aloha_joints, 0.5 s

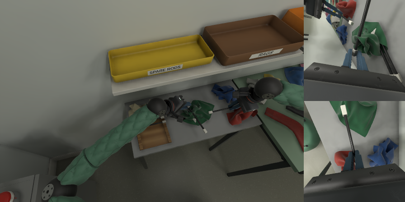R joints 88 62 -81 121 89 -82 -32, 690 -262 81, 17 18 -97, 98 0 17, 7. L joints 70 42 -68 113 92 -46 -105, 745 -32 95, 18 -83 -53, -11 52 -85, 15. Torso joints 452. Base. Camera 417 211 748, 52 -9 -85, -21 -98 -3
[1.222, 0.728, -1.194, 1.968, 1.601, -0.805, -1.837, 0.14, 1.527, 1.081, -1.421, 2.108, 1.547, -1.432, -0.564, 0.06, 0.452, 0.000, 0.000, 0.000]

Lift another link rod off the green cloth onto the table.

[1.220, 0.729, -1.194, 1.968, 1.601, -0.804, -1.839, 0.07, 1.511, 1.139, -1.432, 2.050, 1.551, -1.407, -0.680, 0.06, 0.453, 0.000, 0.000, 0.000]
